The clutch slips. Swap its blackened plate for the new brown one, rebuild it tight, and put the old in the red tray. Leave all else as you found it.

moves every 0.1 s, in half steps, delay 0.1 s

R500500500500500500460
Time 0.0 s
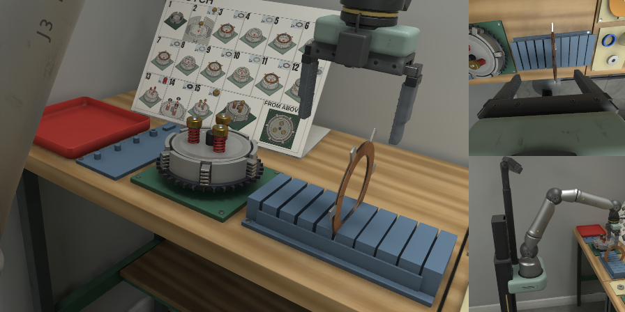C525 R539553386500600500583500444110e483475318

R484496512500526500460
R459490532500566500460
R438486547500592500460
R432486552500606500462
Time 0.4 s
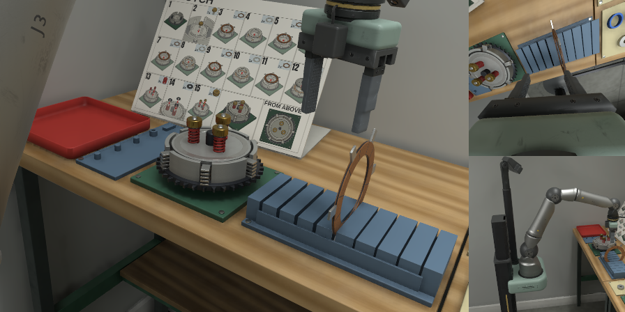C525 R533551391500600500560500420055e481475319

R428490555500612500500
R428494555500612500500
R430498553500612500500
R430500553500614500500
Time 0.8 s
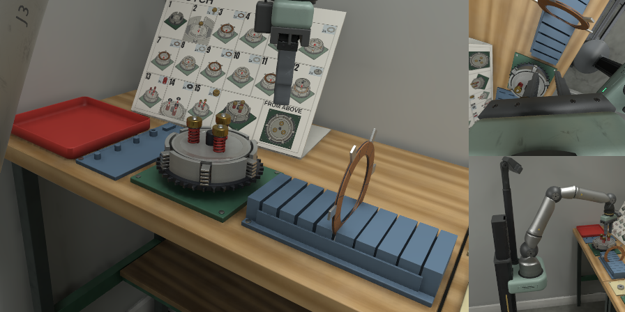C525 R517549403500600500479500402032e474475325

R430506556500614500500
R430510553500612500500
R430514553502612499500
R432518552502612499500
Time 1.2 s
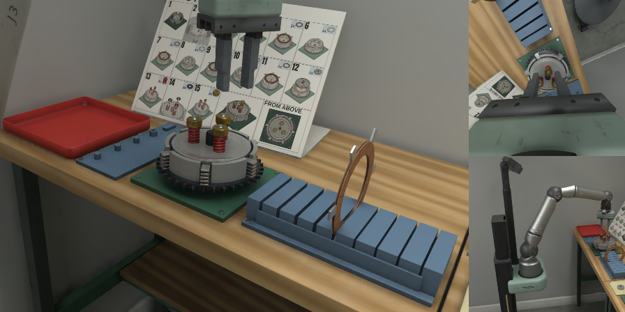C525 R502551415500600499411500453032e467478332

R445516543501590502500
R464512526501558502500
R479510515500536500500
R483508515500530500500
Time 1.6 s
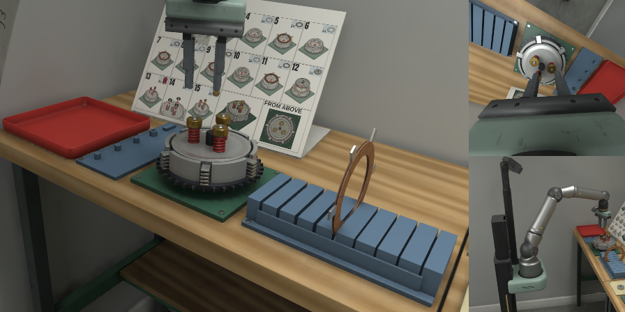C525 R491554423500600500401500511032e461481339

R483510515500530500500e461514521
R484508512500526500500e437520529
R486502508500514500500e456514517
hold
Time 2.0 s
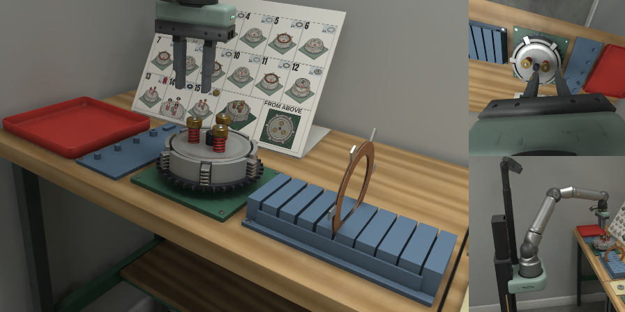C525 R487556426500600500405500531032e453484344

hold
hold
R504520499
R507540500
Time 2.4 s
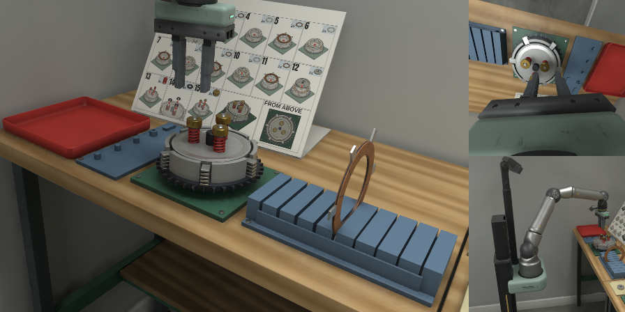C525 R487556426500600500405500531032e451485344

R506548501
R503544500
R503540500
R500538500
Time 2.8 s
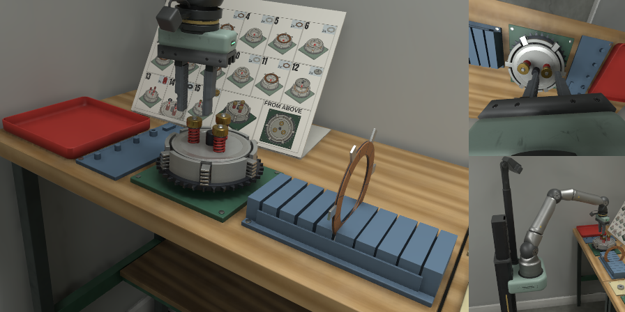C525 R488566426500600500405500531032e451486346

R500522500
R500506500
hold
hold
R500500500500500500468
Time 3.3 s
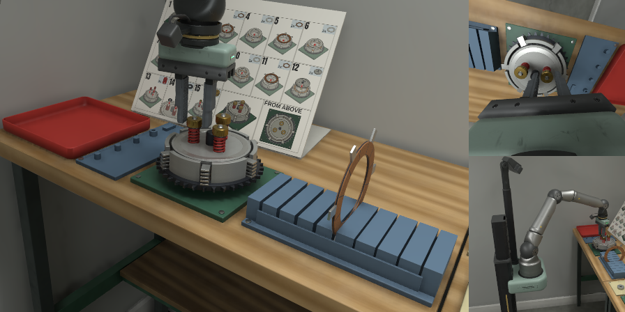C525 R489570426500600500405500531032e451487348

hold
hold
hold
R500500500500492500500
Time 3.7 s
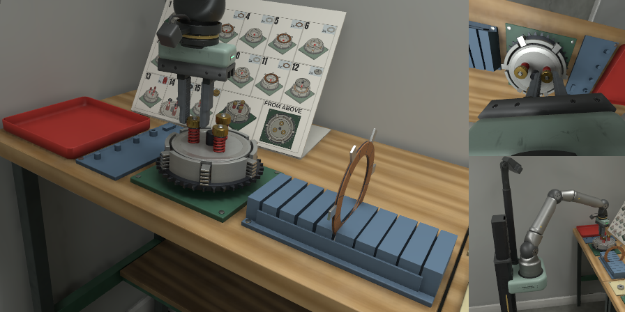C525 R489570426500600500405500531024e451487348

R500500500500452500500
R500500500500408500500
R500500500500392500500
R500500500500390500500
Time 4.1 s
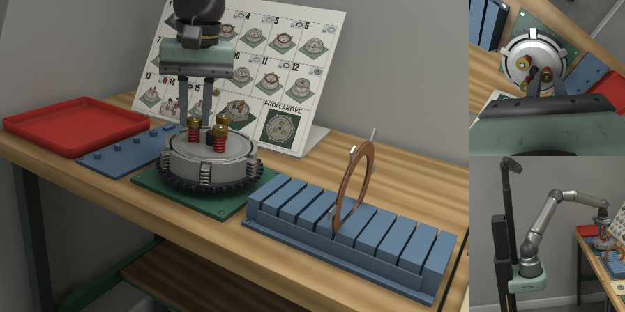C525 R489570426500600500401500485024e453487347

R500500500500388500500
R500500500500388500500
R500500500501390502500
R500500500501390502500
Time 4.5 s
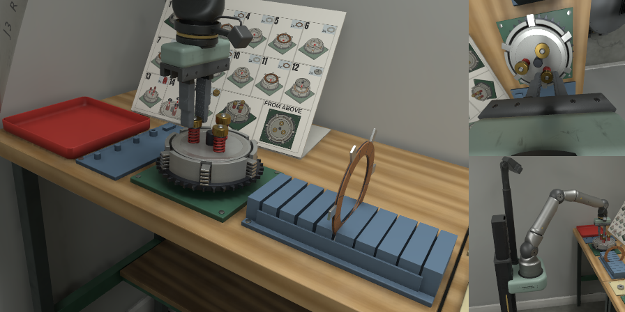C525 R488570426500600500447500415024e459485345

R500500500500388500500
R500500500500388500500
R500500500500390500500
R501500502500390500500
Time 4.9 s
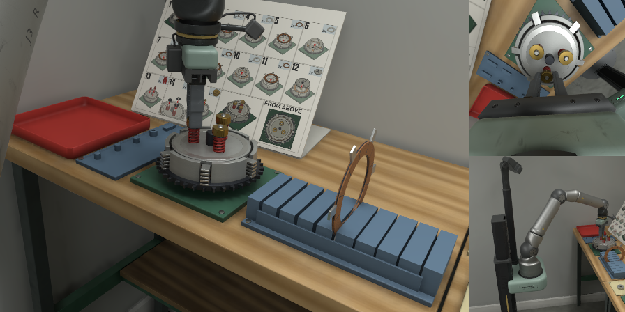C525 R488570426500600500530500405024e464484343

R501500502500388500500
R501500502500388500500
R501500502500388500500
R501500502500390500500
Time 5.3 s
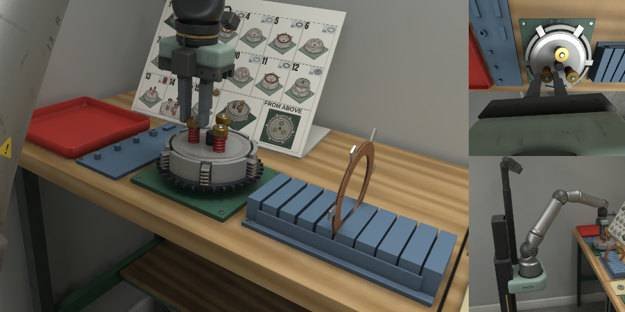C525 R488570426500600500592500461024e469484342

R501500502500390500500
R501500502500388500500
R500500500500388500500
R500500500500388500500
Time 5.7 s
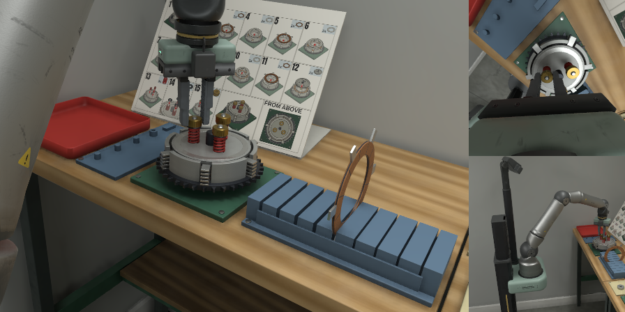C525 R489570426500600500590500544024e475484341

R500500500500390500500
R500500500500388500500
R500500500500388500500
R500500500500390500500
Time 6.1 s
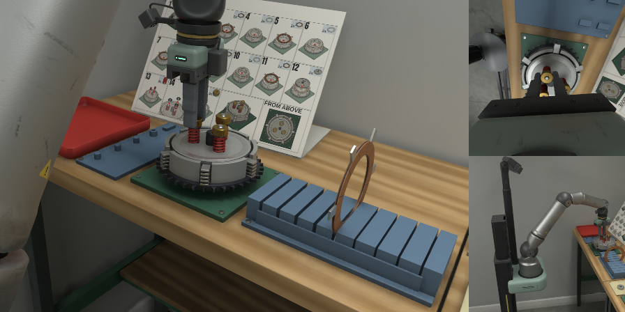C525 R489570426500600500525500597024e480485340

R500500500500390500500
R500500500500388500500
R500500500500388500500
R500500500500388500500
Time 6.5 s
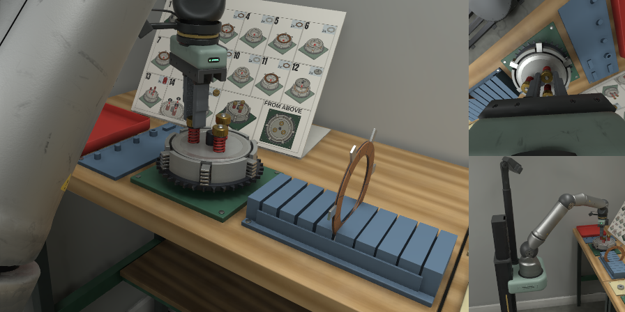C525 R489570426500600500443500582024e486487339

R500500500500390500500
R500500500500398500500
R500500500500436500500
R500500500500478500500
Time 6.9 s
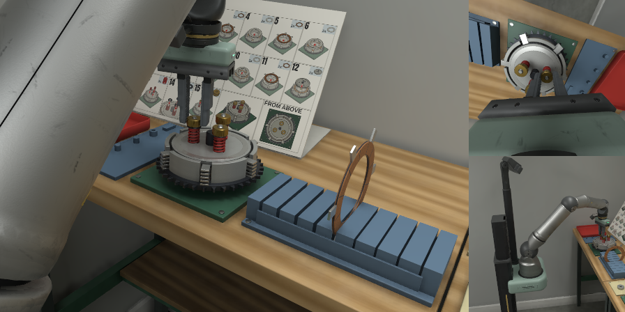C525 R489570426500600500402500518024e492490338

hold
hold
R500500500500500500510
R500500500500500500508
hold
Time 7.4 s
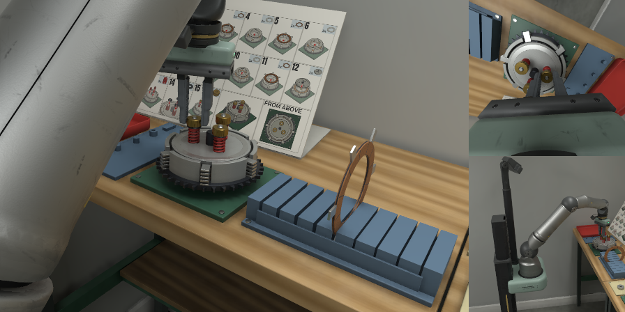C525 R489570426500600500401500514034e493490338

hold
R500500500500508500500
R500500500500548500500
R500500500500590500500
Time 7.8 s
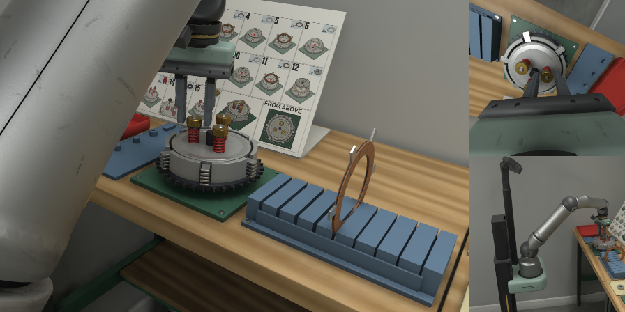C525 R489570426500600500401500516032e493490338

R498500501500608500500
R500500500500612500500
R500500500500612500500
R500500500500612500500
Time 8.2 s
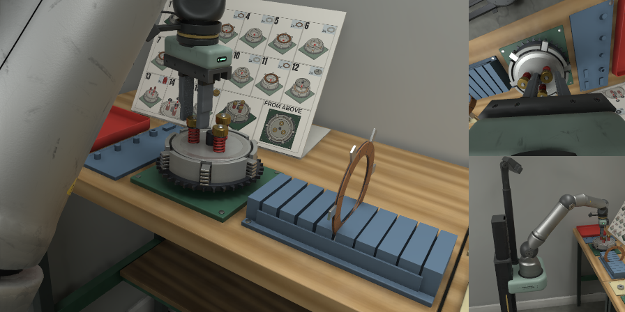C525 R489570426500600500441500580032e487487339

R500500500500610500500
R500500500500610500500
R500498500500610500500
R500500500498612501500
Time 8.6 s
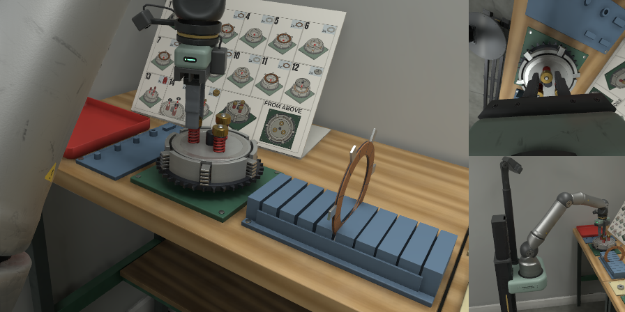C525 R489570426500600501522499597032e481486339

R500500500498612501500
R500500500500610500500
R500500500500610500500
R500500500500612500500
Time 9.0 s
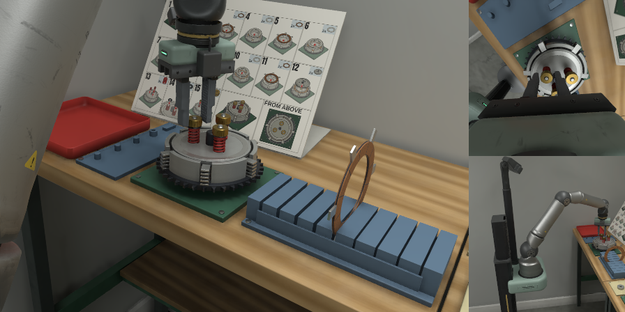C525 R489570426500600500589500547032e475485341

R500500500499610498500
R499500498500610500500
R500500500500612500500
R500500500500612500500
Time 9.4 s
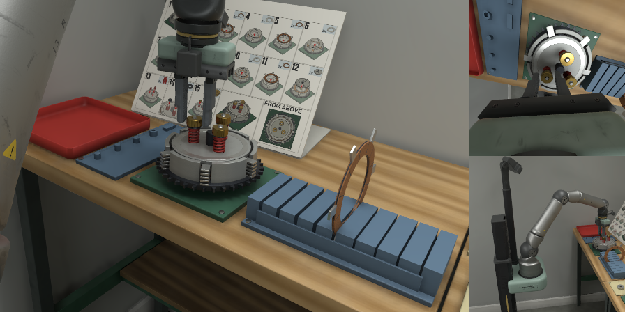C525 R489570426500600500593500463032e470484342

R500502500500610500500
R500500500500610500500
R500500500500610500500
R500500500500610500500
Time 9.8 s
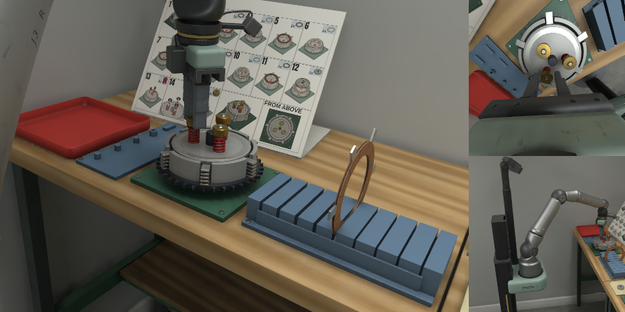C525 R489570426500600500532500405032e465484343

R500500500500610500500
R500500500500612500500
R500500500500612500500
R500500500500610500500
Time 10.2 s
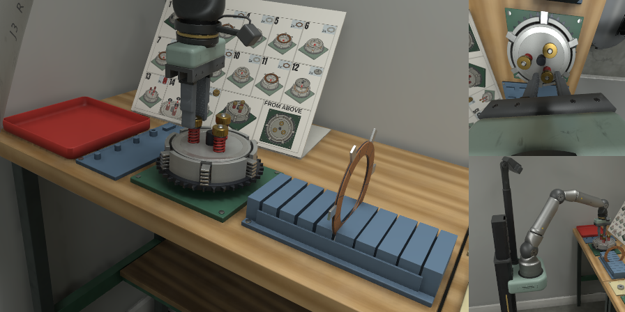C525 R489570426500600500449500414032e460485344

R500500500500610500500
R500500500500612500500
R500500500500612500500
R500500500500602500500
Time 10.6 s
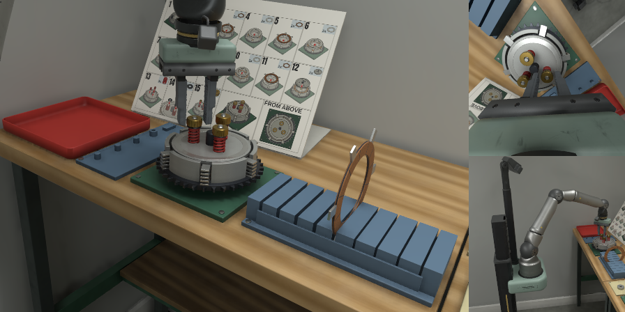C525 R489570426500600500402500482032e454486346

R500500500500562500500
R500500500500520500500
hold
hold
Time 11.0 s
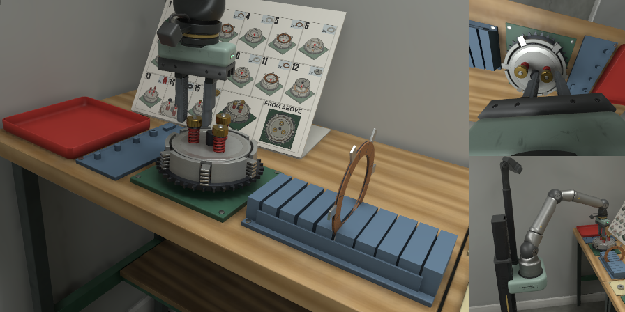C525 R489570426500600500405500531032e451487347

R500502500500500500468
hold
R500500500
hold
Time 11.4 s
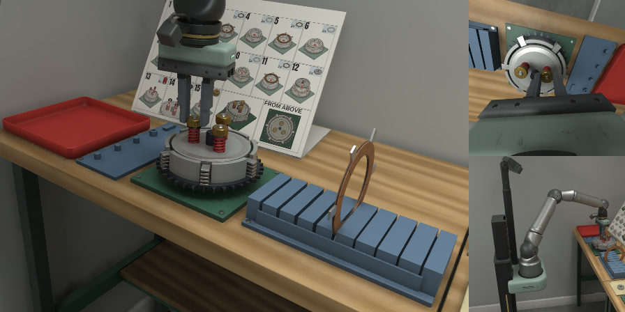C525 R489570426500600500405500531023e451487347

R500500500499492498500
R500500500500452500500
R500500500500410500500
R500500500500392500500
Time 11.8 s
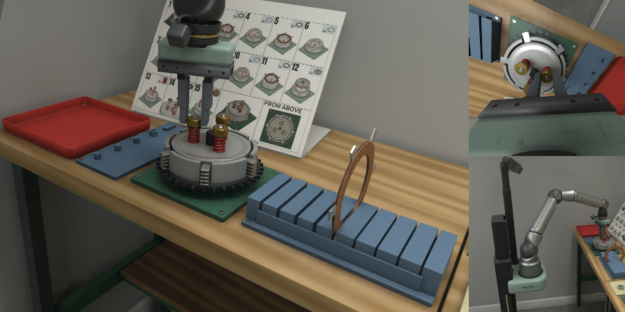C525 R489570426500600500400500506023e452487347

R500500500500388500500
R500500500500388500500
R500500500500390500500
R500500500500390500500
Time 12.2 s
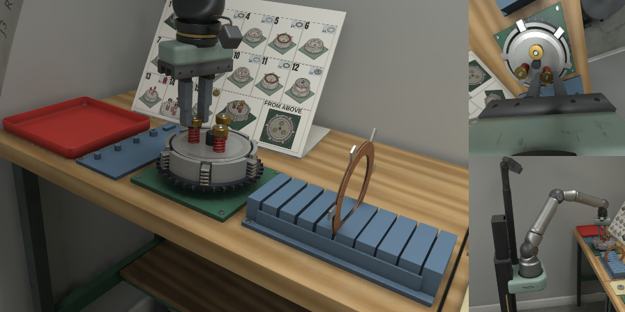C525 R488570426500600500430500428023e458485345

R500500500500388500500
R500500500500388500500
R500500500500390500500
R500500500498390501500
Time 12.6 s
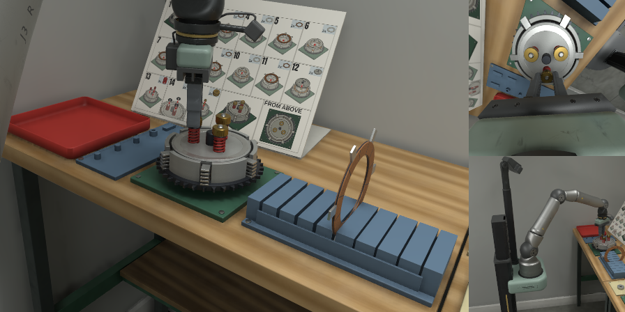C525 R488570426501600500509500400023e463484343

R501500502498388501500
R501500502500388500500
R501500502500390500500
R501500502500390500500
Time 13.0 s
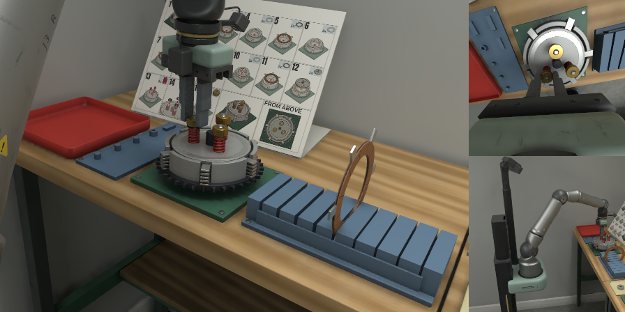C525 R488570426500600500581500442023e468484342

R501500502500388500500
R501500502500388500500
R501500502500388500500
R500500500500390500500
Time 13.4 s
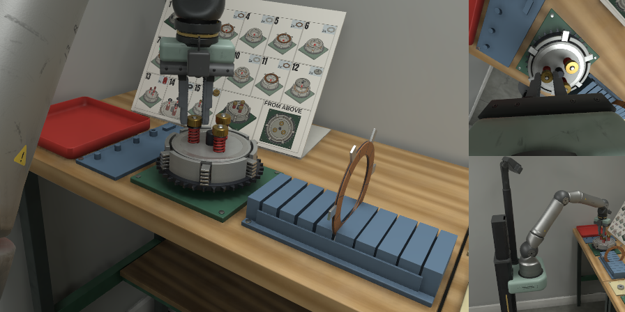C525 R489570426500600500597500524023e473484341

R500500500500390500500
R500500500500388500500
R500500500500388500500
R500500500500388500500
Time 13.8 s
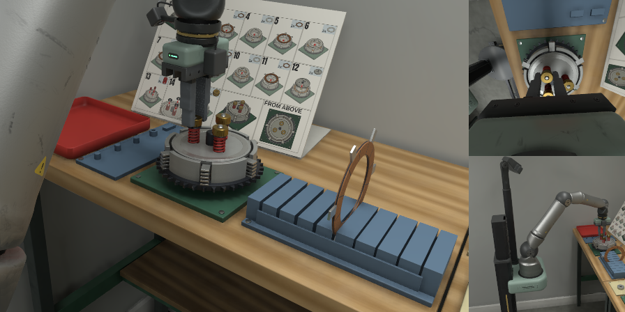C525 R489569426500600500545500589023e479485340

R500500500500390500500
R500500500498390501500
R500500500498390501500
R500500500500388500500
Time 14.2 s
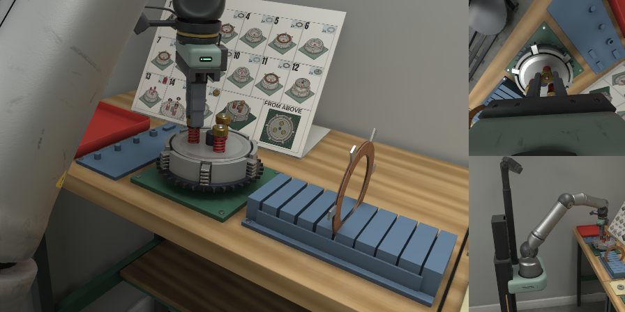C525 R489569426500600500462500592023e485487339

R500500500500388500500
R500500500500390500500
R500500500500398500500
R500500500500436500500
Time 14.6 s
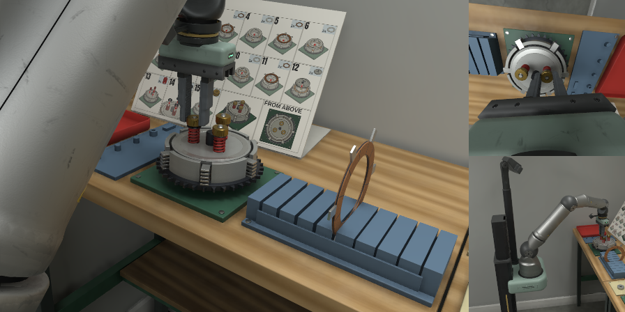C525 R489569426500600500405500532023e491489338

R500500500500478500500
hold
hold
R500500500500500500510
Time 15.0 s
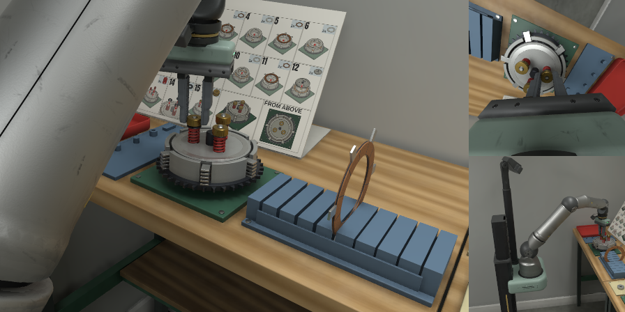C525 R489569426500600500401500514023e493490338

R500500500500500500509
hold
hold
R500500500500526500500
R500500500500572500500
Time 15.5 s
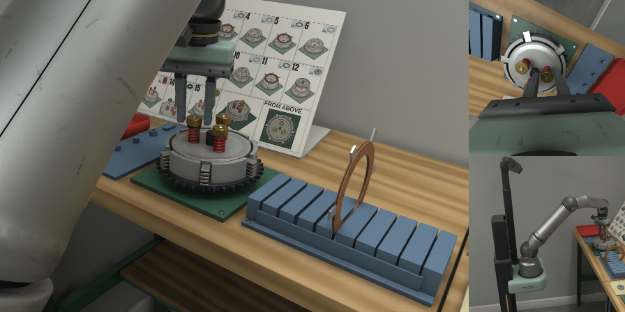C525 R489569426500600500401500514032e493490338

R500500500500602500500
R500500500500610500500
R500500500500612500500
R500500500500612500500
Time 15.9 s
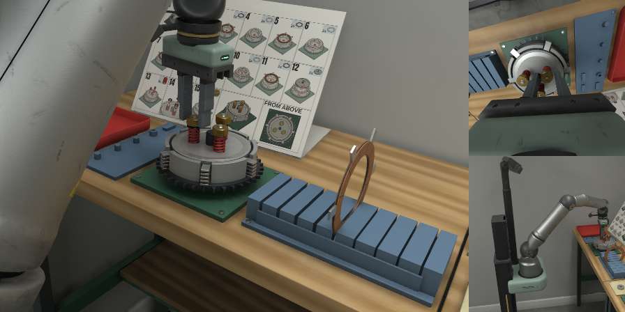C525 R489569426500600500432500574032e488488339

R500500500500610500500
R500500500500610500500
R500498500500610500500
R500500500499610498500
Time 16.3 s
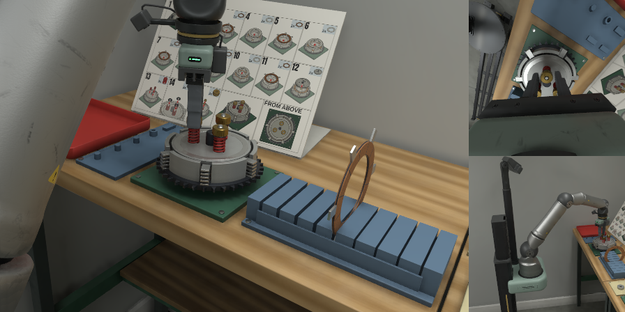C525 R489570426500600500512500599032e482486339

R500502500499612498500
R500500500500612500500
R500498500500610500500
R500500500500610500500
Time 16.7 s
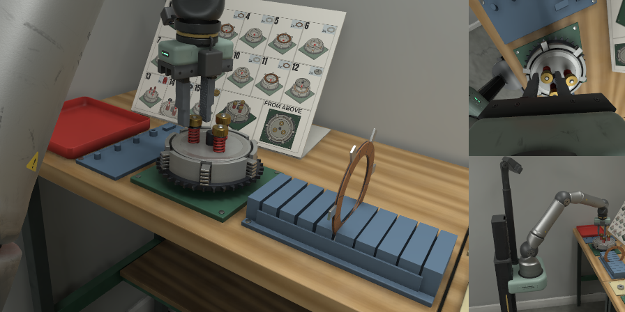C525 R489570426500600500583500556032e476485340

R500500500500612500500
R500500500500612500500
R500500500500610500500
R500500500500610500500
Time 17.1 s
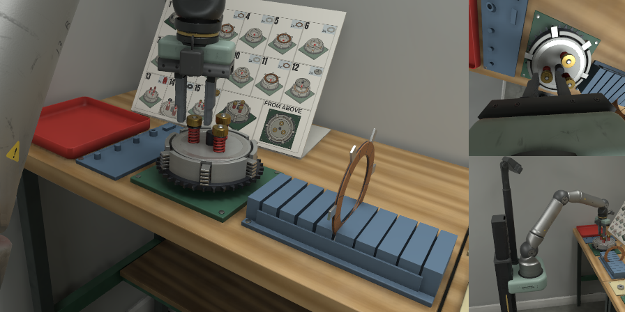C525 R489569426500600500596500473032e471484342

R500500500500612500500
R500500500500612500500
R500500500500612500500
R500502500500610500500
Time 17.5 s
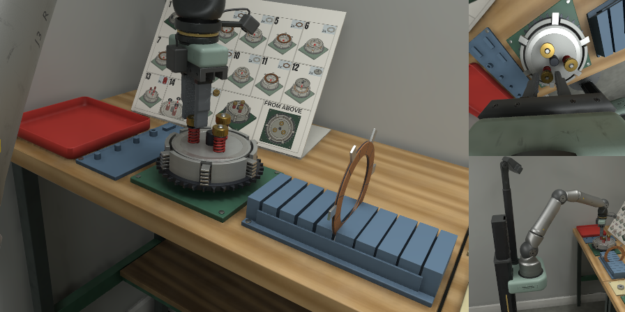C525 R489569426500600500542500409032e466484343

R500500500500610500500
R500500500500612500500
R500500500500610500500
R500500500500610500500
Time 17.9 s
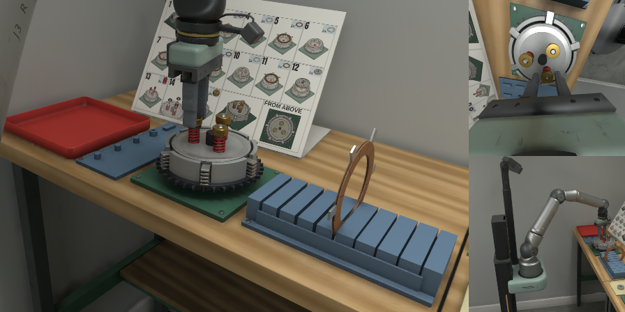C525 R489569426500600500459500409032e461485344

R500500500500612500500
R500500500499612498500
R500500500499610498500
R500500500500610500500
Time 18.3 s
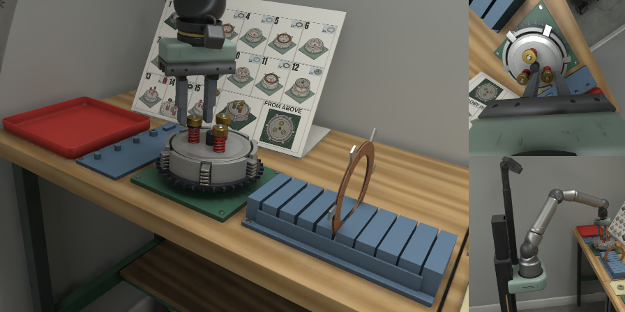C525 R489569426500600500404500472032e455486346

R500500500500586500500
R500500500500540500500
hold
hold
